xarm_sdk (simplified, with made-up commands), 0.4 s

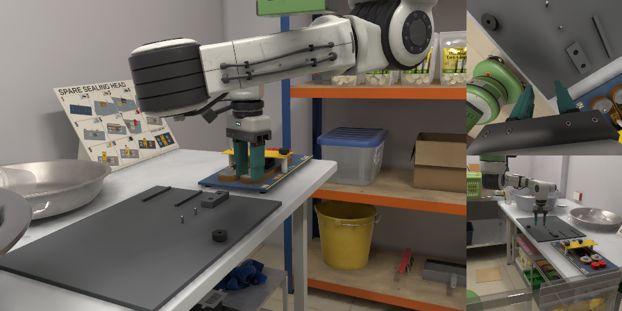R 610 -40 97, 0 -1 -100, 90 -44 1, 42. Base. Camera 206 779 348, 46 -86 -23, -88 -47 -4
arm.set_servo_cartesian([610.2, -39.6, 97.2, 179.6, 0.2, 63.7])
arm.set_gripper_position(381)
base.move(0.0, 0.0, 0.0)

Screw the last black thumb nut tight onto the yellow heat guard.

arm.set_servo_cartesian([596.7, 67.4, 85.8, 180.0, 0.2, 93.7])
